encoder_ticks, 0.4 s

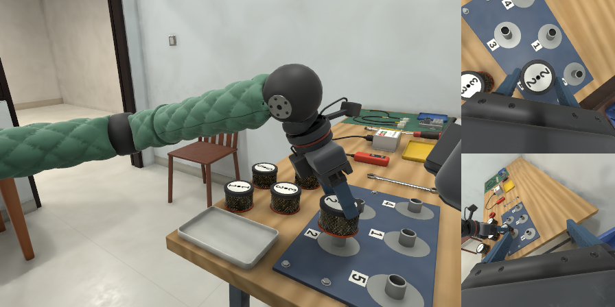R joints 60 121 -40 142 75 -43 -118, 505 -531 245, 87 -5 -49, -17 -97 -19, 110. L joints 86 3 -73 94 66 -88 -133, 736 -306 92, 35 -30 -89, -64 -77 1, 69. Torso joints 474. Camera 290 -478 340, 67 66 -34, 69 -72 -2
2730,3423,1590,3662,2907,1554,709,110,3025,2086,1220,3112,2802,1044,532,69,474

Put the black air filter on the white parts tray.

2730,3424,1589,3662,2907,1554,708,110,3020,2170,1241,3253,2826,1006,581,59,474
